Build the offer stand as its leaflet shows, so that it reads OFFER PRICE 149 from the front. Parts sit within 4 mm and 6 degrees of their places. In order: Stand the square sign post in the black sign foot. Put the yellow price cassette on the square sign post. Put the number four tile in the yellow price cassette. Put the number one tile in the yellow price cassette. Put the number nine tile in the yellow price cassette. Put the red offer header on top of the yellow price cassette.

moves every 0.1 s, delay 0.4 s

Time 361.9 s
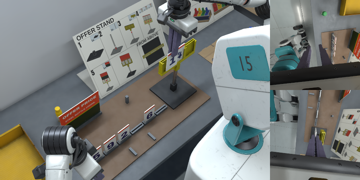C551 R533701458499600499433500574003e605656460 L471717350517597516432500574030e464689275

R497508503e500500501
Re502498500
hold
hold
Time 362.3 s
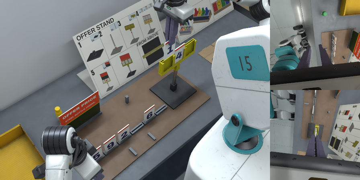C551 R529701466500600499433500574003e601657460 L470717350517597516432500574030e464689274

hold
R500503500
R500506499
R500506499
R500506500
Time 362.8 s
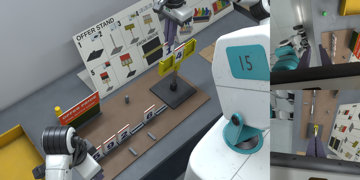C551 R529703466499600500433500574003e601657460 L471717350517597516432500574030e464689274

R500506500
R500506500
R500504500
hold
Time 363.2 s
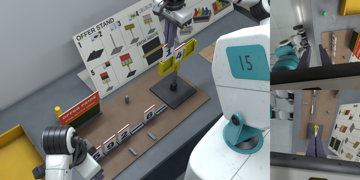C551 R529705466499600500433500574003e602658461 L471717350517597516432500574030e464689274

hold
hold
R500510500
R500521500
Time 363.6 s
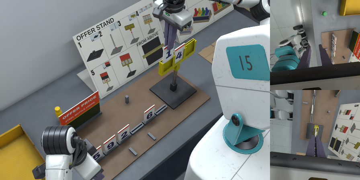C551 R529707466499600500433500574003e602659462 L471717350517597516432500574030e464689274

R500527500
R500527500
R500519500
R500510500499500500515
R500504500
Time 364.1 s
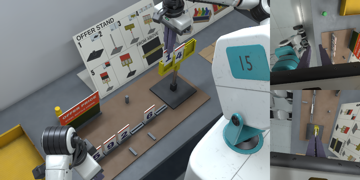C551 R529715466499600500433500574003e603661464 L471717350517597516432500574030e464689274

hold
hold
hold
hold
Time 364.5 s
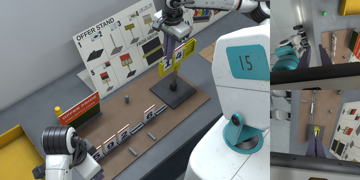C551 R529720466499600499433500574003e604664465 L471717350517597516432500574030e464689274

hold
hold
hold
hold
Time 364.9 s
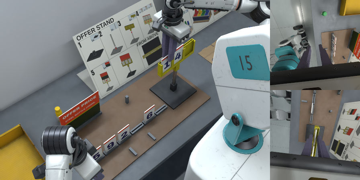C551 R529721466500600499433500574018e604664465 L471717350517597516432500574030e464689274

R500489500500500500506
R499480497e498490492
R496479481499500501500
R493483464499500502500
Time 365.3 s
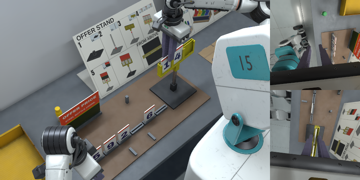C551 R529720466499600499433500574018e604664465 L471717350517597516432500574030e464689274

R491491452498500503500
R488500448497500503500
R483508449496500503500e487493492
R477514453496500503500e482494492
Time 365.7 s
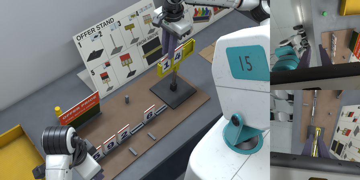C551 R527712458498600498433500574024e602659462 L471717350517597516432500574030e464689275

R470521460496500504500
R465526467496499504500
R462529472497500504500
R460530475497500504500
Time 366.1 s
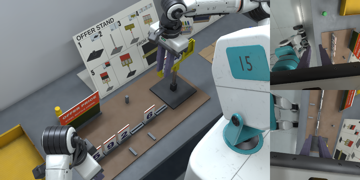C551 R520715436493600494433500575024e597656458 L471717350517597516432500574030e464689275

R460530475496500504500e466512491
R460530476496500504500e467513489
R460530476497500504500
R460531476497500505500
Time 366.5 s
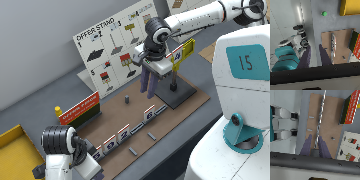C551 R504727423489599490433500574024e582660456 L471717350517597516432500574030e464689274

R460531476497500505500
R462531477498500504500
R471532482498500503500
R481531489499500503500
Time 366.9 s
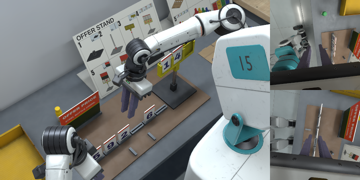C551 R487740411484597484433501574024e567667450 L471717350517597516432500574030e464689274

R490526496
R496520500
R499511501
hold
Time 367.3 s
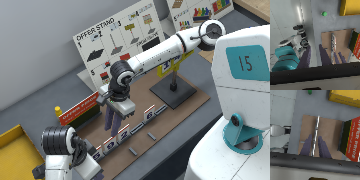C551 R475752404481596482433501574024e557674445 L470717350517597516432500574030e464689274

hold
R500508501
R499516502
R500518501
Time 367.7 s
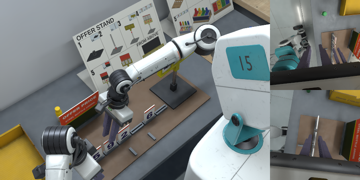C551 R473759403479596482433500574024e555678445 L471717350517597516432500574030e464689274

R500515500e499504500
R500509500e500500499
hold
R500500500
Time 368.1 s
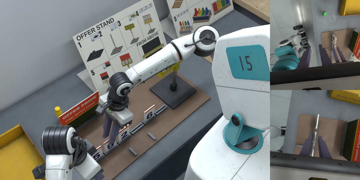C551 R473764404479596482433500574024e554681445 L471717350517597516432500574030e464689274

R500500500500500500476
hold
hold
hold
R500498500
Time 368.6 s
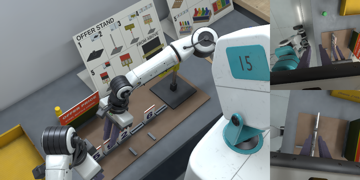C551 R473767403479596482433500574024e554681445 L471717350517597516432500574030e464689274

R500490500
R500478500
R500464500
R501452500
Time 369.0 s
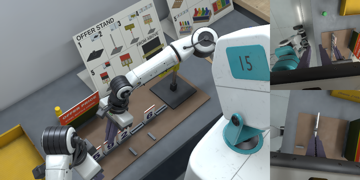C551 R473767403479596482433500574003e554681445 L471717350517597516432500574030e464689274

R504448502
R507449507
R516455515
R525462522
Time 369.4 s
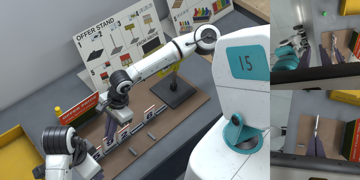C551 R473755403479596482433499574003e556675444 L471717350517597516432500574030e464689274

R533471528e535483520
R537479532500500499500
R539484534
R539485535
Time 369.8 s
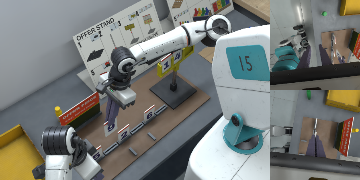C551 R479734408479596482433499574003e565666448 L470717350517597516432500574030e464689274

R539485535501500498500
R539485534
R539485534e539499512
R539485535e539500510
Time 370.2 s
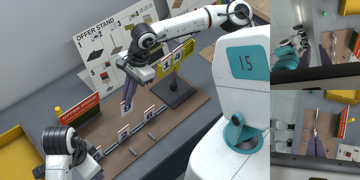C551 R495724422478596482433499574003e583663458 L471717350518597516432500574030e464689274

R539485535
R539485535
R539484535501500498500
R538484534
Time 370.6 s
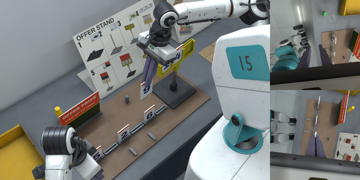C551 R510718435479596483433499574003e597662463 L471717350518597516432500574030e464689274

R538485534e529505501
R539485535e528505500
R539484535e524506500
R537484535e520505499
